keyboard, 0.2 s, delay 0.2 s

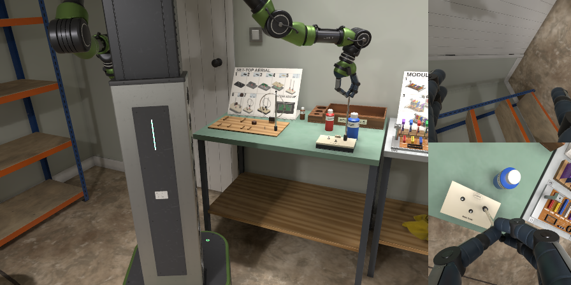R 556 382 1420, 25 96 11, 97 -26 5, 0, tips 0 -6 144, 12 2 144, -12 10 147. L -451 286 1576, 0 50 87, 0 87 -50, 126, tips 0 75 145, 12 -74 147, -12 -74 147. Base. Camera 1367, -2 37 93, 100 6 0

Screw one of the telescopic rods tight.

R> d2 s1 e24
